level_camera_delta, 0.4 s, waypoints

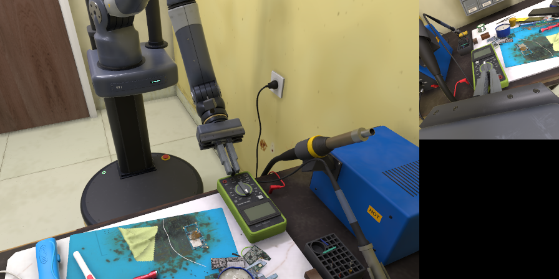R 49 479 557, 28 44 -86, -95 2 -30, 8. Camera 541, -1 58 82, 100 1 0

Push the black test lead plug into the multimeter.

R499509498500500500492
